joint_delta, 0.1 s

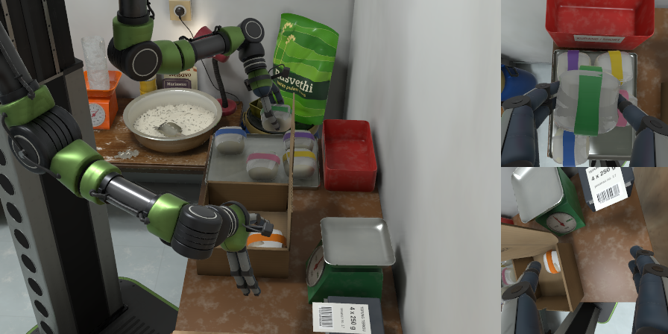R joints -6 19 66 63 -89 63, 582 -7 187, 17 44 -88, 40 -85 -35, 126, tips 0 -75 146, 12 74 147, -12 74 147. L joints 77 -13 101 43 -101 40, 261 503 143, 33 24 -91, 53 -84 -3, 68, tips 0 48 145, 12 -38 146, -12 -37 147. Torso joints 829. Base. Camera 1142 -751 1098, -49 63 -60, 79 61 0

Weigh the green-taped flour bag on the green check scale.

Ri500500500m500500500 L390533533518484592485t500491500i500508499m500509499 B500500500
